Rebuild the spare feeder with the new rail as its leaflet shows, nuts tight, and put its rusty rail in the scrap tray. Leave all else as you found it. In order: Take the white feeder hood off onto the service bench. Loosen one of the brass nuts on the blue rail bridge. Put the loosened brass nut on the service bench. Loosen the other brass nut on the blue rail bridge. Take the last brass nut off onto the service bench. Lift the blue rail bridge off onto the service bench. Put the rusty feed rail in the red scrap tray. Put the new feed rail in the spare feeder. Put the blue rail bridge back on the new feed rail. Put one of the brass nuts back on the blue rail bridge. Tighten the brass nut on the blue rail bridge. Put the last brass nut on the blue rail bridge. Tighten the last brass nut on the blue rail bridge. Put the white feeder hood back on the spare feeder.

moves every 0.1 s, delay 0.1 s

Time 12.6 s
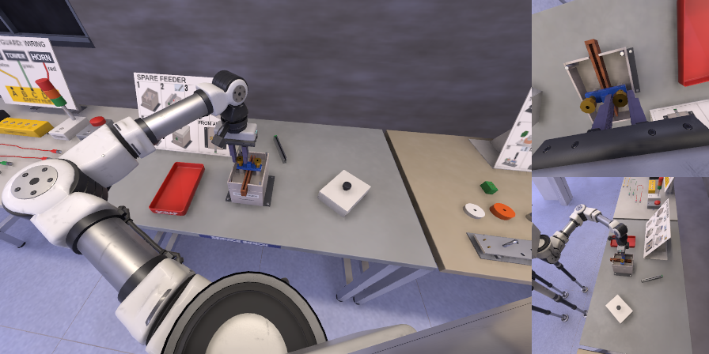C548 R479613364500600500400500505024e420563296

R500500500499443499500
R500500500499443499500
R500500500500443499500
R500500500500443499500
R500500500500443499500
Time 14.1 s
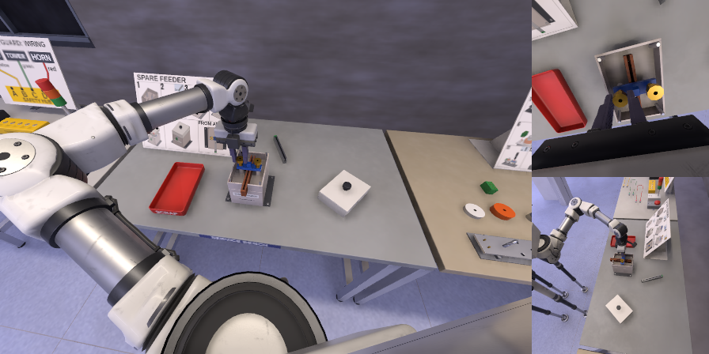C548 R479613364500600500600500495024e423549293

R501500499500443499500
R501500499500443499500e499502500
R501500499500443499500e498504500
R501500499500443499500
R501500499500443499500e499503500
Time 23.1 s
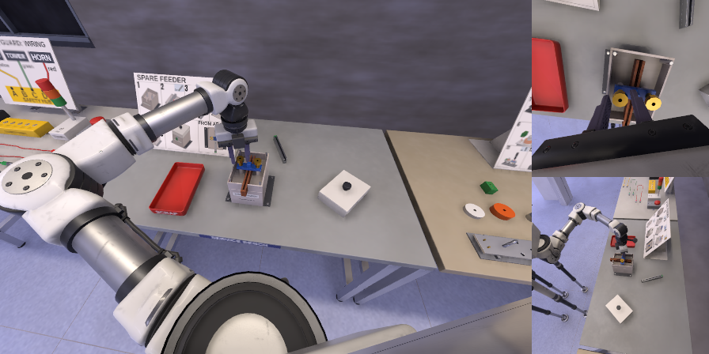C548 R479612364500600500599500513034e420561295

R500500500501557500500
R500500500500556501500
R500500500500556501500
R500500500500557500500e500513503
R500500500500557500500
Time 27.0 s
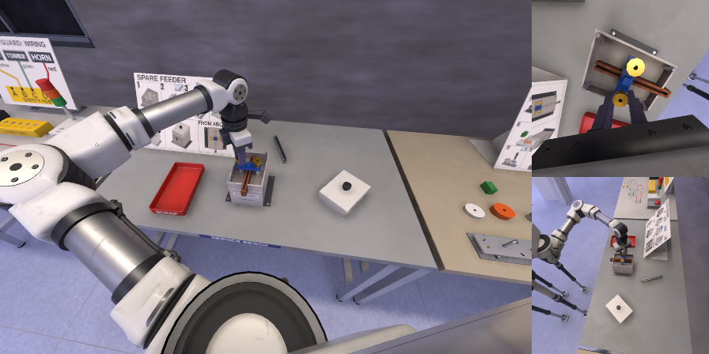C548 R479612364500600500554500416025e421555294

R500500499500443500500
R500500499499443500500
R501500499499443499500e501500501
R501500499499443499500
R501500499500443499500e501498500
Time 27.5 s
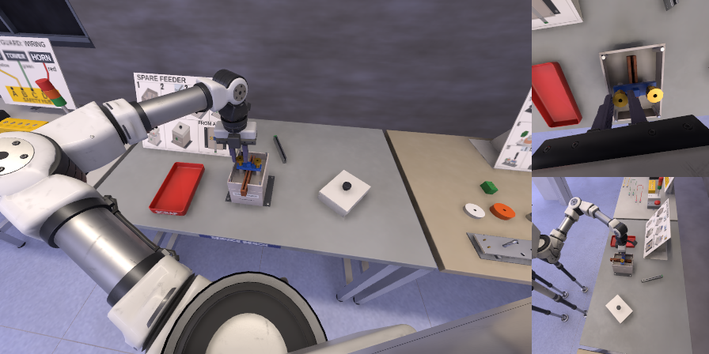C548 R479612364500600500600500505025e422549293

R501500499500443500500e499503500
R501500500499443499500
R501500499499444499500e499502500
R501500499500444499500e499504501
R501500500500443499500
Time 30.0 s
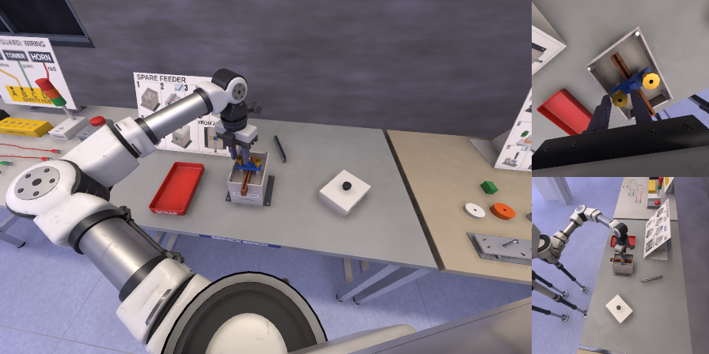C548 R479612364501600500582499443034e420564296

R499500500500557501500
R500500500500557500500
R500500500500557500500e500500500
R500500500501557501500e500495499
R500500500501557501500
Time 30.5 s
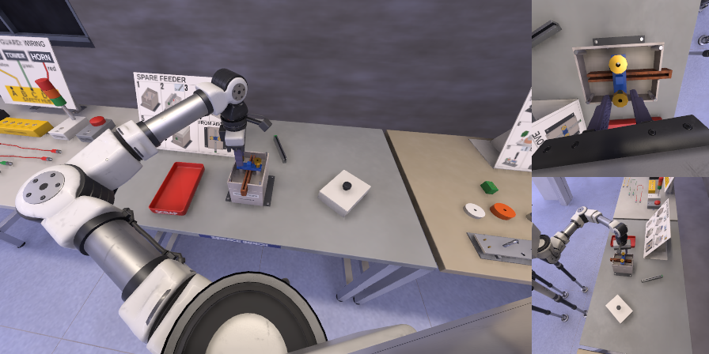C548 R479612364500600500492500400034e420567297

R500500500500557500500
R500500500500557500500
R500500500500556500500e500501500
R500500500500556501500e500490498
R500500500500557501500
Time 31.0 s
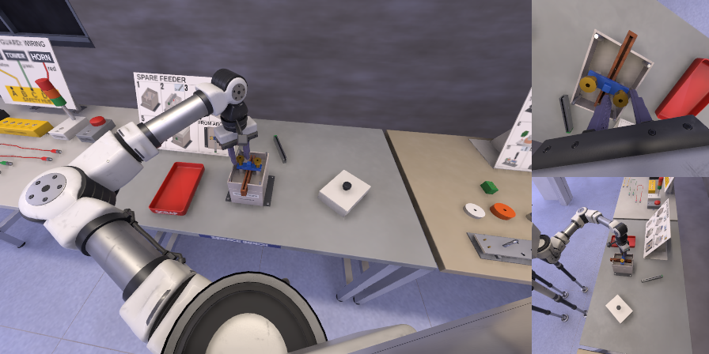C548 R479612364501600500410501456034e420568297

R500500500500557500500
R500501500500553500486
R500500500501534500500
R500500500501513500500
hold
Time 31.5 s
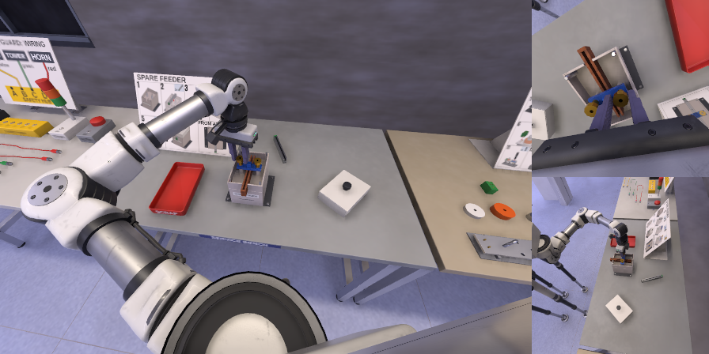C548 R479612364501600500407500537025e420569297

hold
R500500500500500500500
R500500500500500500494
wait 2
R500500500500477500500
R500500500499454500500
R500500500499444500500
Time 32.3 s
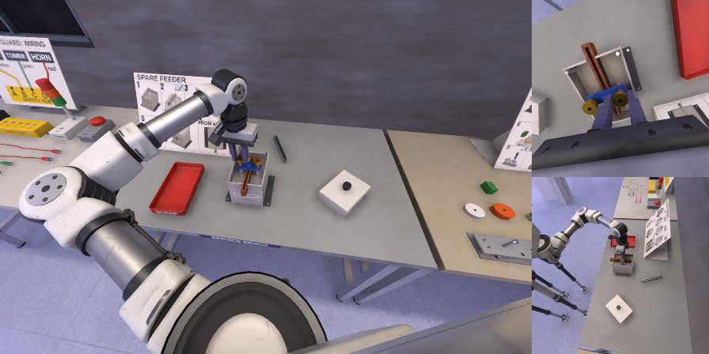C548 R479612364500600500401500516025e420568297

R500500500499443500500
R500500500500443499500
R500500500500443499500
R500500500499443499500
R500500500499443499500
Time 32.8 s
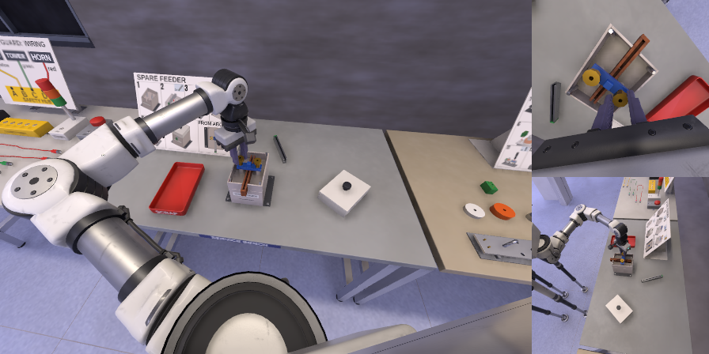C548 R479612364500600500437500422025e420563296

R500500500500443500500
R500500500500443500500
R500500500500443500500
R500500500500443500500
R500500500500443499500
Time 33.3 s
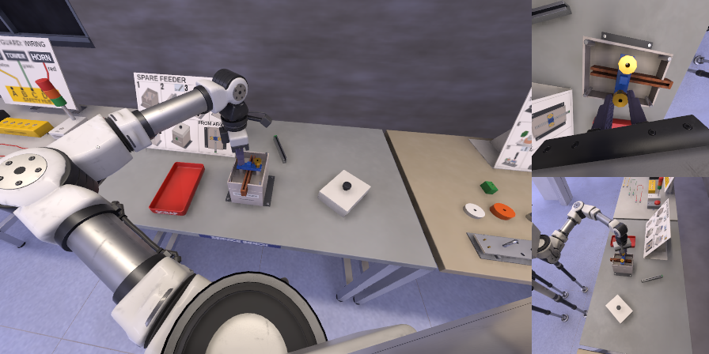C548 R479612364500600500536500407025e421557295

R500500500500443499500
R501500499499443499500
R501500499499443499500
R501500499499443499500e502494499
R500500500499443499500e500502501
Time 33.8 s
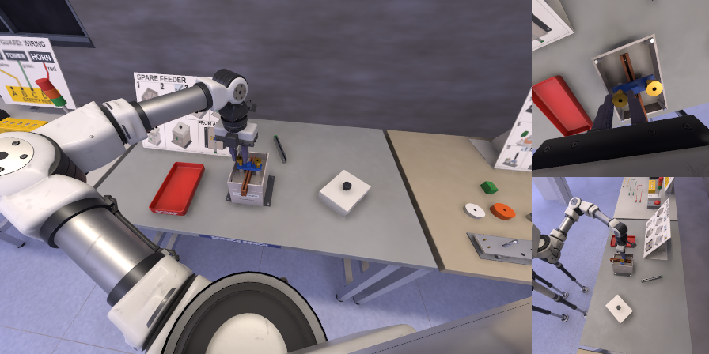C548 R479612364500600500599500484025e422549293

R501500500499443499500
R501500500500443499500e499503500
R501500500500443499500e498504500
R501500500500443499500e500500500
R501500499500443499500e499503500
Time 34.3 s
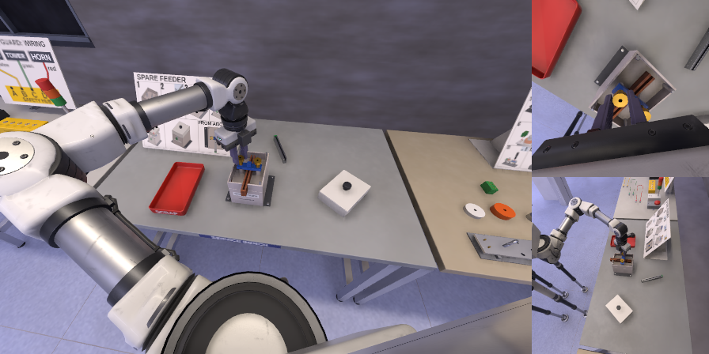C548 R479612364500600500563500578025e423549293

R501500500500443499500
R501500500500444499500e502492498
R501500500500447499510
R501500500500466499500
hold
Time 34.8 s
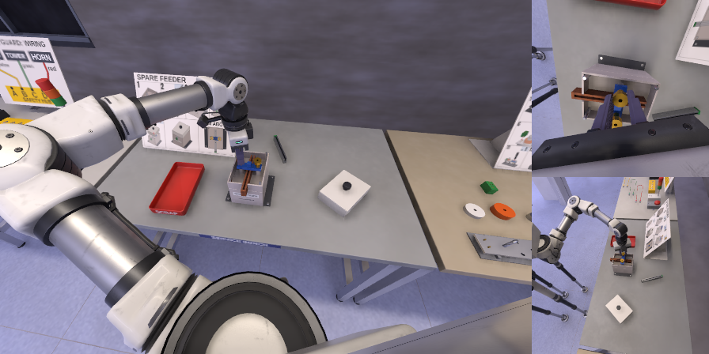C548 R479612364500600500470500595025e424546293

hold
R500500500500500500500
hold
R500500500500504500500
R500500500500524500500
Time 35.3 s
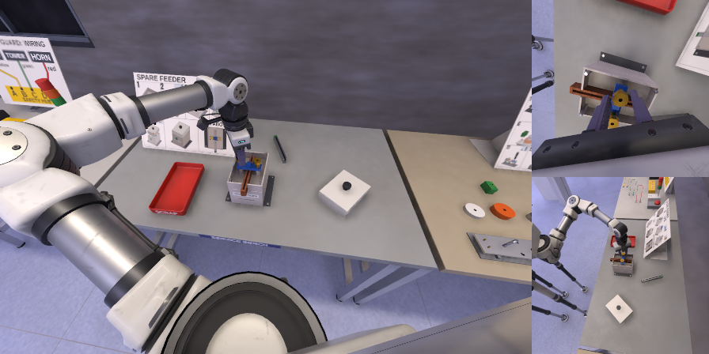C548 R479612364500600500466500594035e424545292

R500500500500544500500
R500500500500555500500
R500500500500557501500
R500500500501557501500
R500500500500556500500e496517503
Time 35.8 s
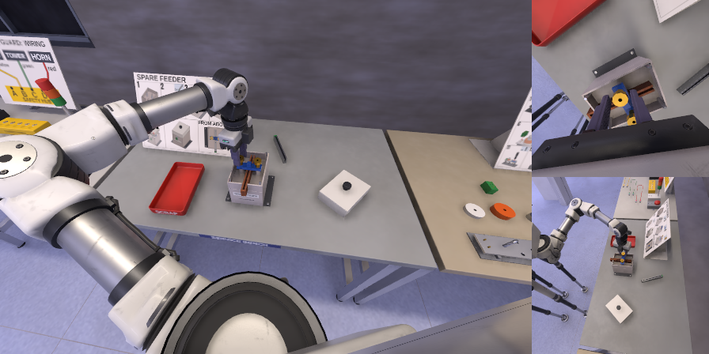C548 R479612364500600500548500588035e422551294

R499500500500557500500
R500500500501557500500
R500500500501557500500
R500500500500557501500
R500501500500557501500
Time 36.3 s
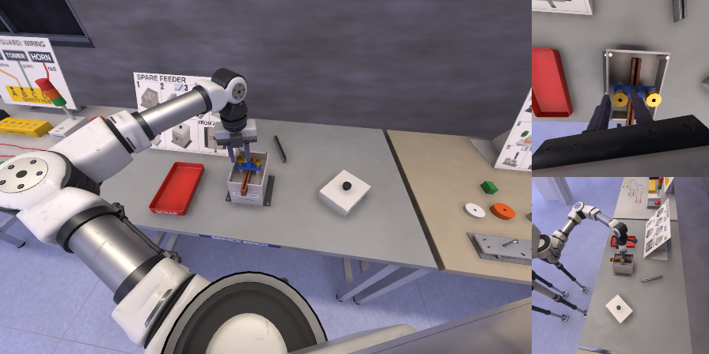C548 R479611364501600500600499502035e420558295

R500500500500557500500
R500500500500557500500
R500500500501556500500
R500500500501556500500
R500500500500557501500
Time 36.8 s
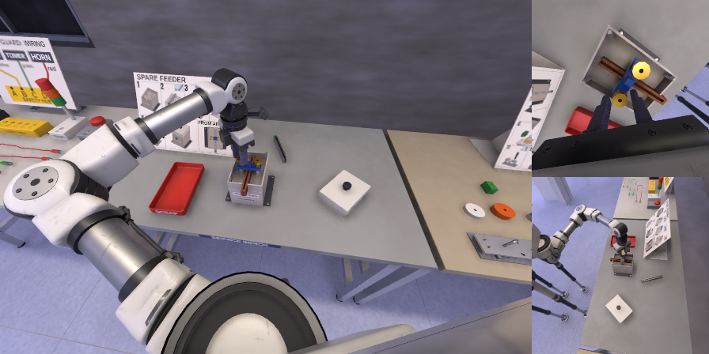C548 R479612364501600500553500415035e420564296

R500500500500557501500
R500500500500557500500
R500500500500557500500e500499500
R500500500501557500500e501494500
R500500500501557501500
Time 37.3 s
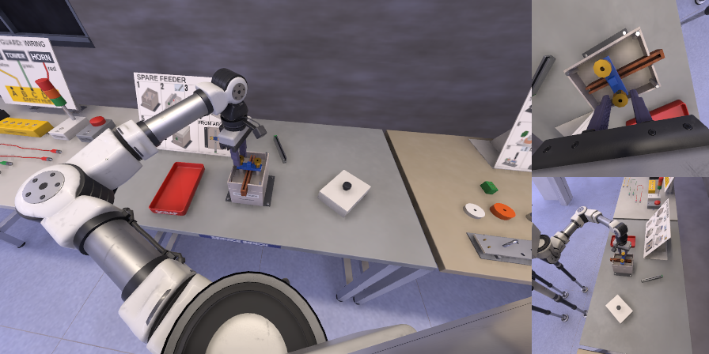C548 R479612364500600500452500412035e420567297

R500500500500557501500
R500500500500557500500
R500500500500556500500e500500500
R500500500500556500500e500492498
R500500500501553501485
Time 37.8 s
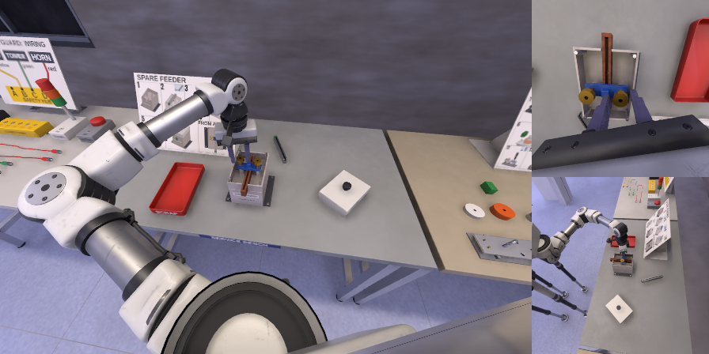C548 R479612364500600500400500497035e420568297

R500500500501534500500
R500500500500513500500
hold
hold
R500500500500500500500
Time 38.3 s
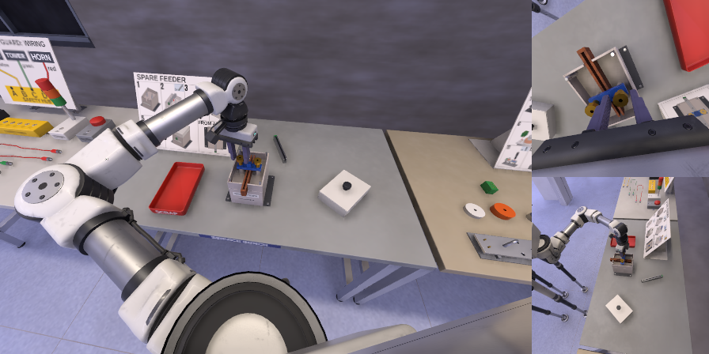C548 R479612364500600500407500537033e420567297

hold
hold
hold
R500500500500477500493
R500500500500454500504
R500500500500445499500
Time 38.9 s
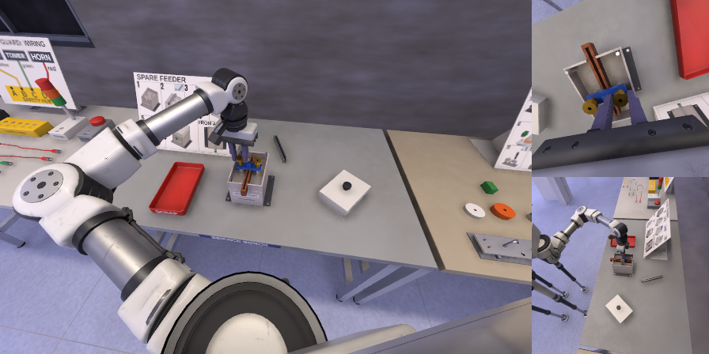C548 R479612364500600500401500515025e420566297

R500500500500445499500
R500500500499444499500
R500500500499444499500
R500500500500444499500
R500500500500443500500
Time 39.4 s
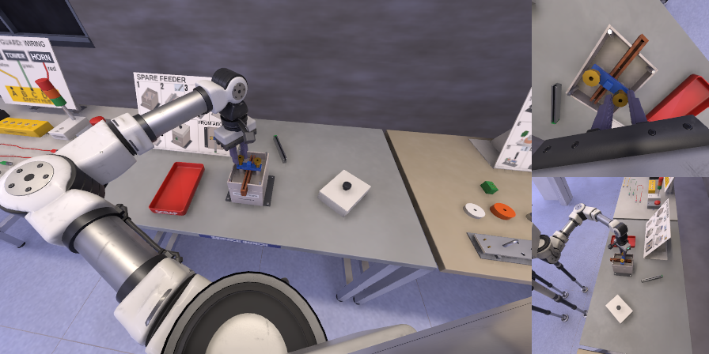C548 R479611364500600500435500424025e420561296

R500500500500443500500
R500500500500444499500
R500500500500444499500
R500500500499444500500
R500500500499444500500
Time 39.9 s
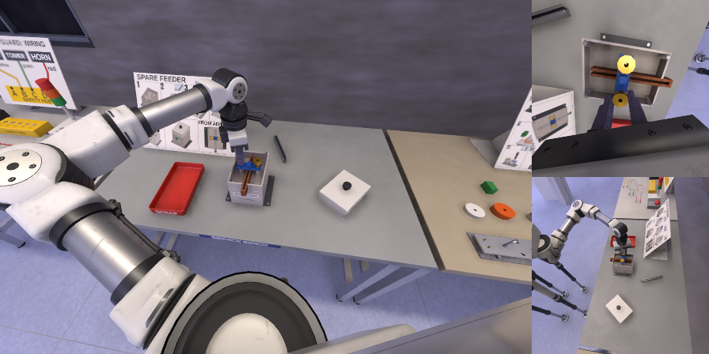C548 R479611364500600500533500406025e421554294

R501500500500444500500
R501500499500444499500e502489497
R500500499500444499500e500500500
R500500499499444499500
R501500499499444499500e500503501
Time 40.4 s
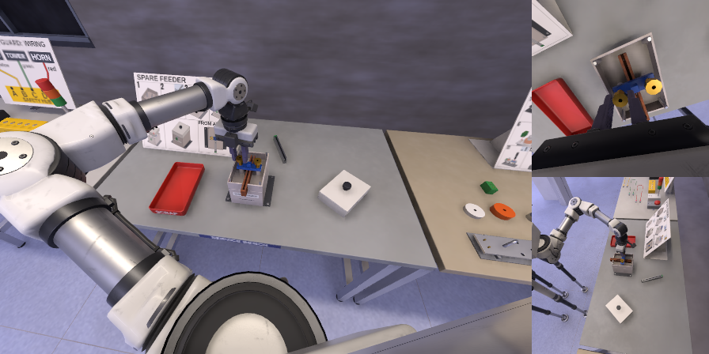C548 R479612364500600500598500479025e422549293

R501500500500444499500e499505501
R500500500500444500500
R500500500499444500500e499503501
R501500500499444499500e499504501
R501501500500444499500
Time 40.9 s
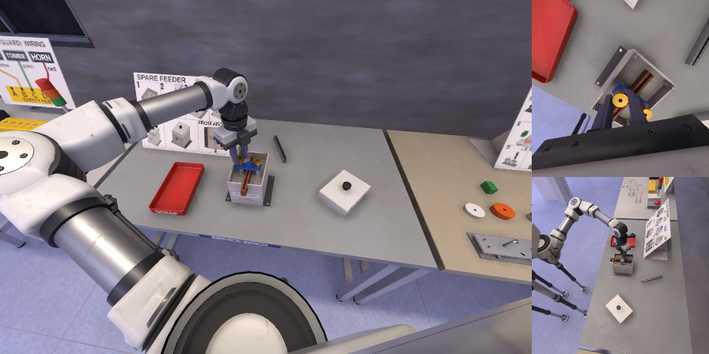C548 R479611364500600500568500573025e423549293

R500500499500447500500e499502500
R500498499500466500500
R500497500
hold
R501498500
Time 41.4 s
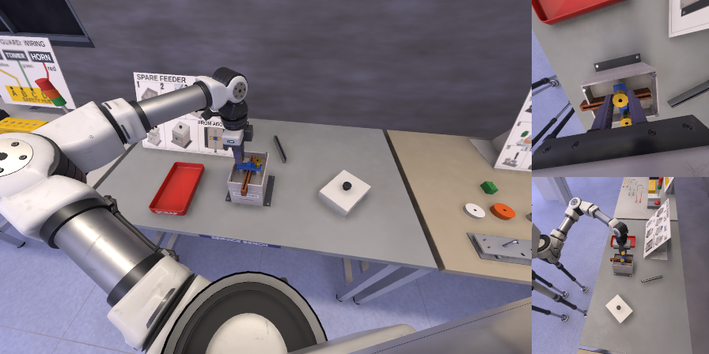C548 R479611364500600500514500599025e422549293

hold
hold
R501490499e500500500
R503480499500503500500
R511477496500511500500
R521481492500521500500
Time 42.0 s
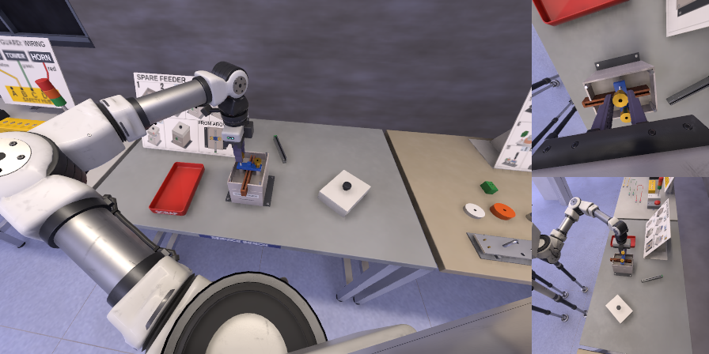C548 R479607364500600500515500599025e423548293

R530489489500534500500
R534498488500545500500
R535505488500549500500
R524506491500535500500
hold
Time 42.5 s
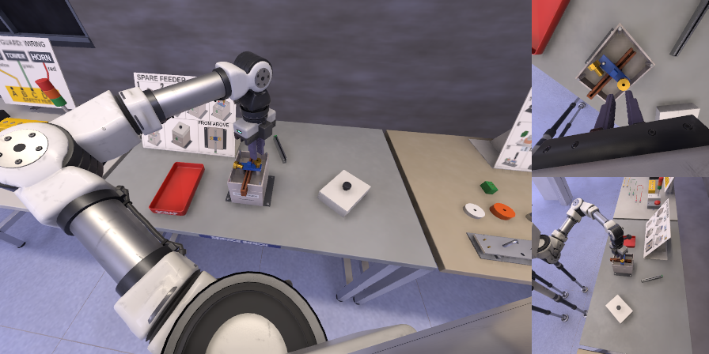C548 R494602358500600500572500569019e426550299

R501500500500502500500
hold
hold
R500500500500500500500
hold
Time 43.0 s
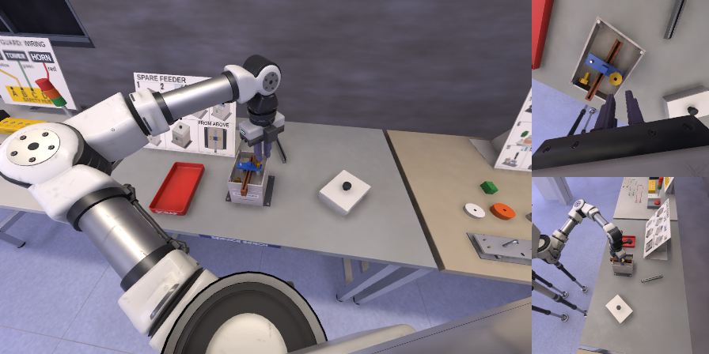C548 R497603357500600500580500559019e427551300

hold
hold
R489504498500508500500
R477508496500519500500
R465511493500533500500
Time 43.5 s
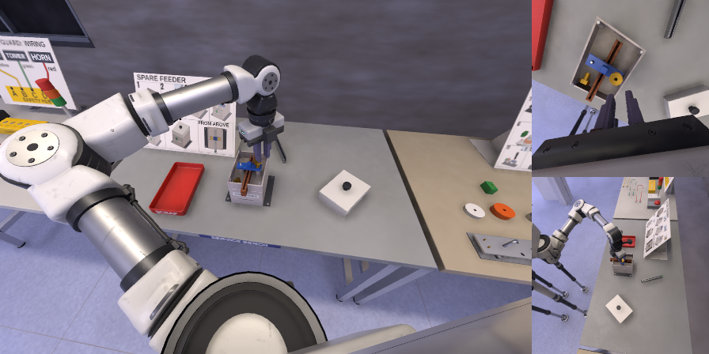C548 R495603357500600500583500556019e426551300

R461513492500542501500
R465515493500540501500
R475516495500533500500
R485515497500521500500
R493513499500511500500
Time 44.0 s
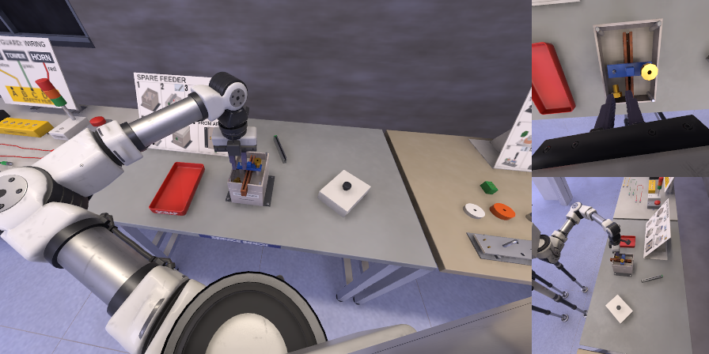C548 R478611354500600500600500495019e416562289

R498508500
hold
hold
hold
R500501500
R500503500500500501500
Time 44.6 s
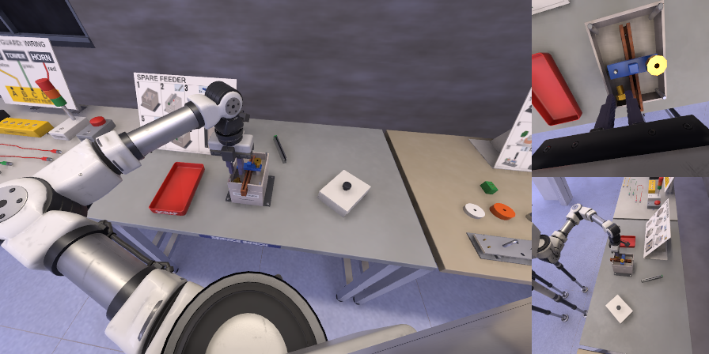C548 R477614353500600500599500485019e415564288

R501505500
R501506500
R500506500
R500506499
R500506499
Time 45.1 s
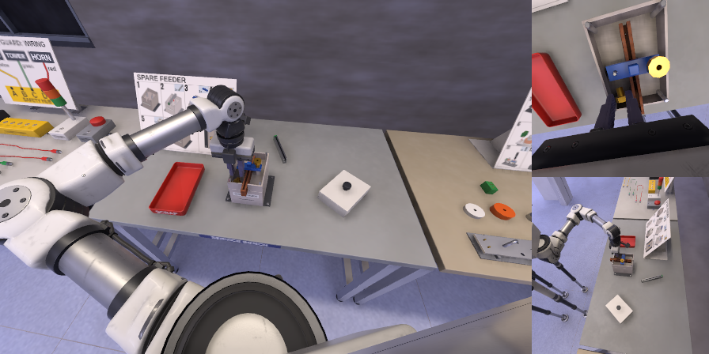C548 R477617353499600500599501485019e415565288

R500506500
R500506500
R500506500
R500506500
R500506500
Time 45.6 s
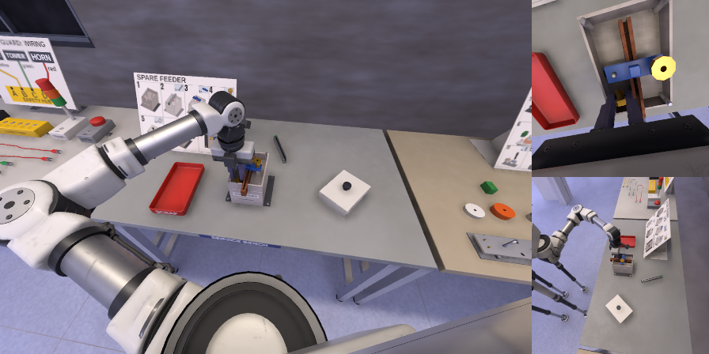C548 R477620353500600500599500485019e415567288

R500506500
R500507500
R499506500
R499506500
R500500500
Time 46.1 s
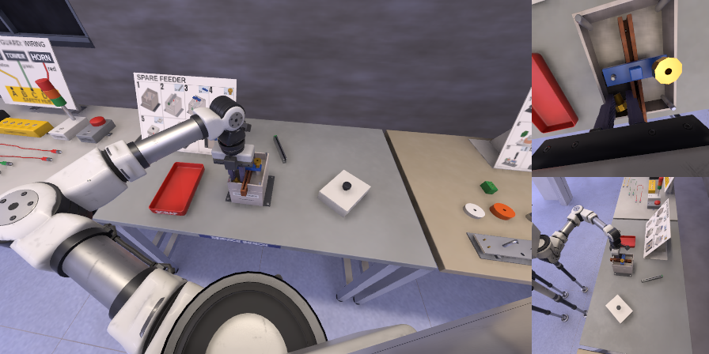C548 R477622353500600500599500485020e415568288

hold
hold
hold
hold
hold
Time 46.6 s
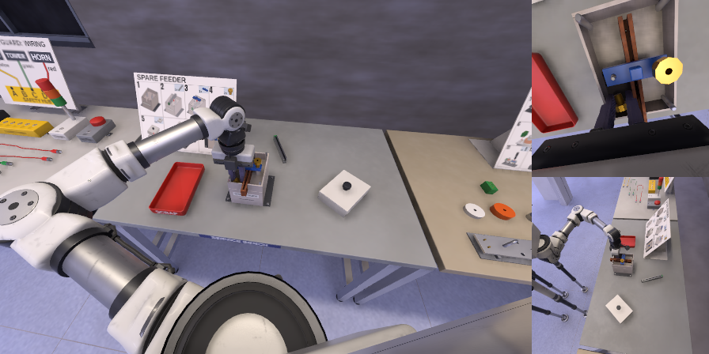C548 R477622353500600500599500485019e415568288

R499500500500500500497
R499500501
hold
hold
R500501500
R500502500
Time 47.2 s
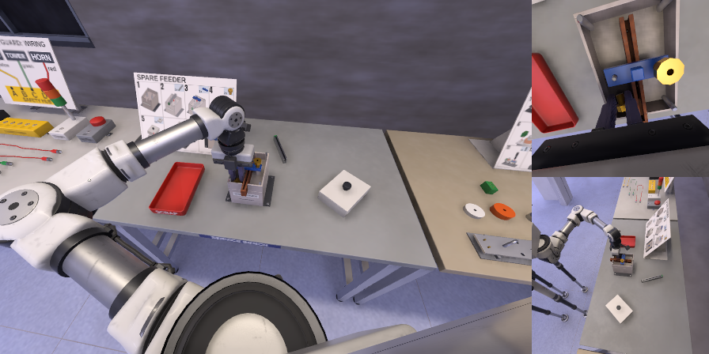C548 R477622353500600500599500485016e415568288

hold
R500502500
R500502500
R500502500
hold
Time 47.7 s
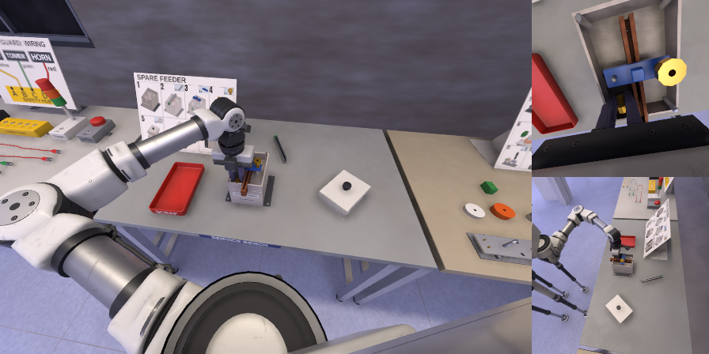C548 R477623353500600500599500485016e415568288

hold
R500500500500500500491
hold
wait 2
R500500500
hold
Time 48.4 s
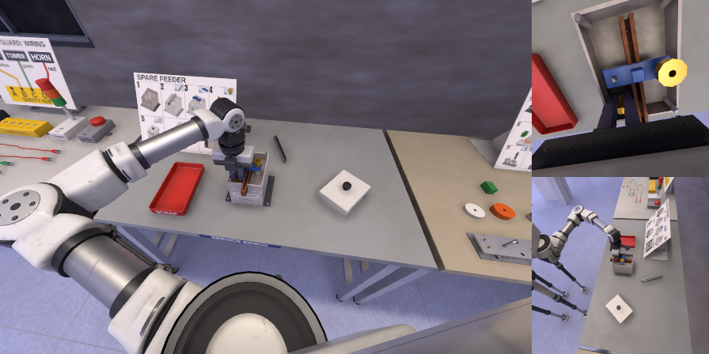C548 R477624353500600500599500485013e415568288

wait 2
R500496500
R501490501
R501483501
R501476501
R503471500
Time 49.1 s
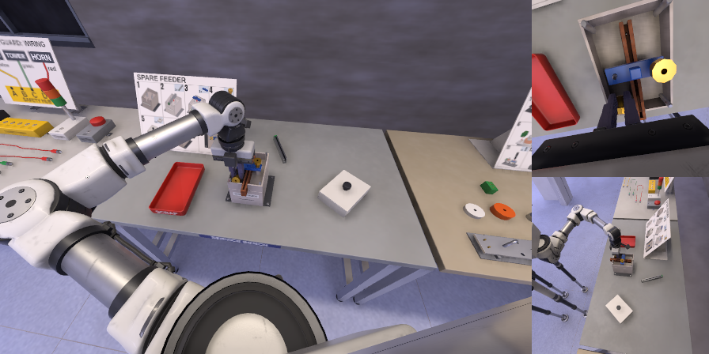C548 R477618354500600500599501485013e415566288

R508470500
R521476503
R536483506
R547492508
R551499508
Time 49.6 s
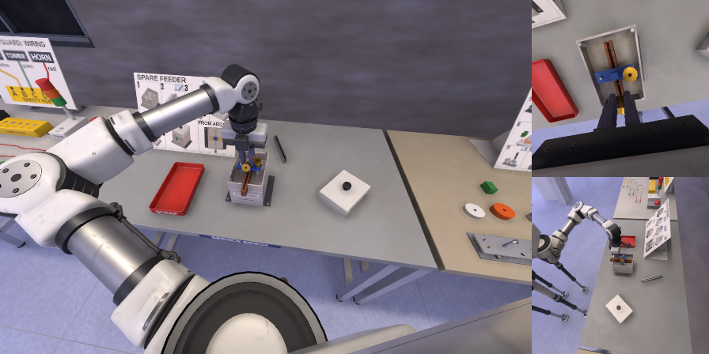C548 R488606355499600500599501485013e420558294

R551506508
R550512509e529505535
R548520509500501499500
R545526508
R540532507
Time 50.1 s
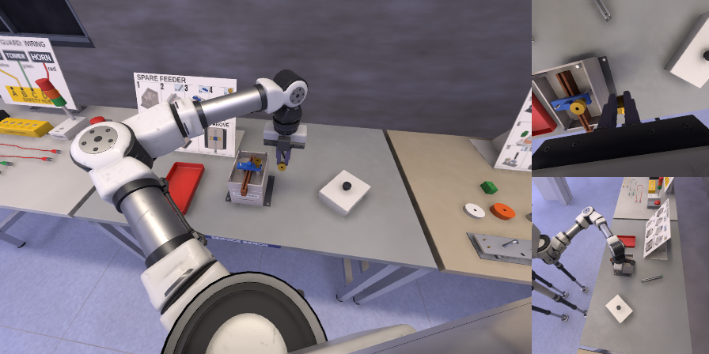C548 R514613360499600500599501484013e435558313

R535537506
R528543505
R521545504
R512541502
R506533501
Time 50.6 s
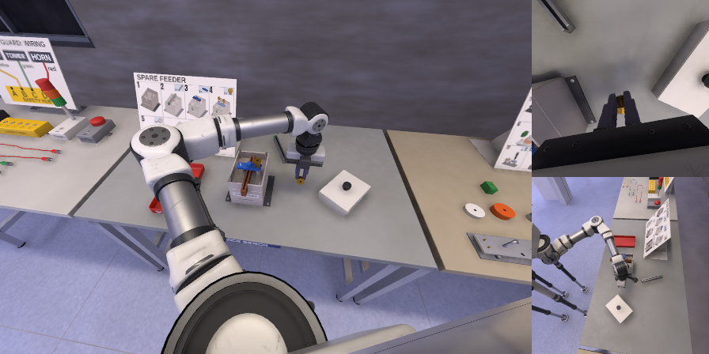C548 R530634362499600500599500484013e448567324

R502523501
R501515500
R500507500
hold
hold
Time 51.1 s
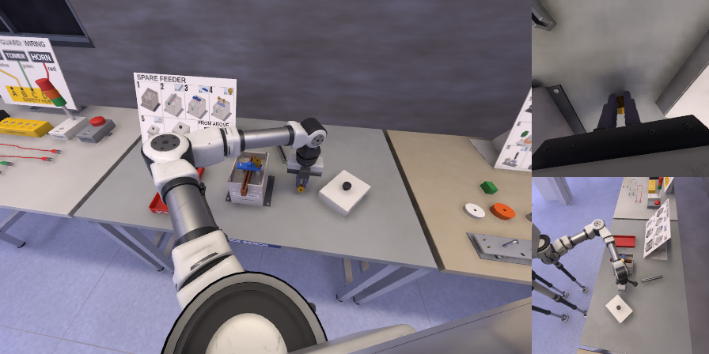C548 R531643363500600500599500484013e450573326

hold
R500501500
R500503500
R500505500
R500506500
R500505500
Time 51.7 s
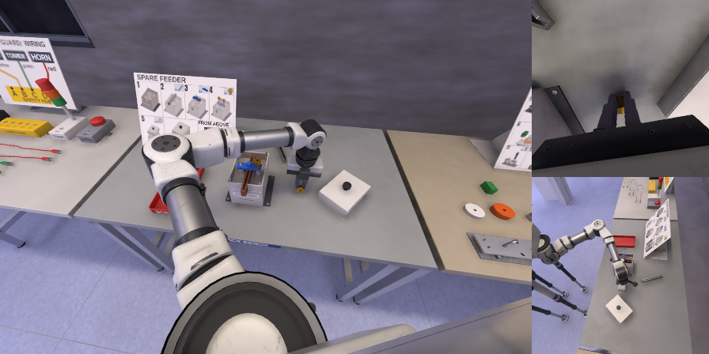C548 R531645363500600500599500484013e449573326

R500500500
hold
hold
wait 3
R500500500500500500521
hold
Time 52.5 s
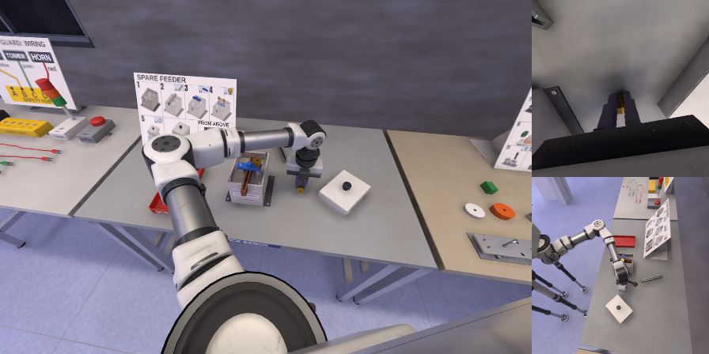C548 R531645363500600500599500484013e449574326

hold
R501500500
hold
R500493500
R500483500
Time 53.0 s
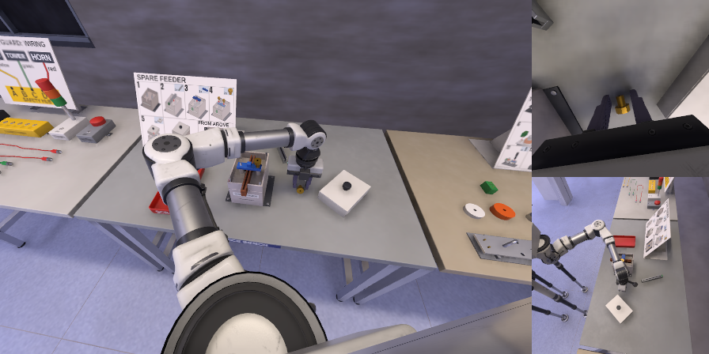C548 R531645363500600500599500484034e450574326

R500477500
R500477499
R500484500
hold
R500499500
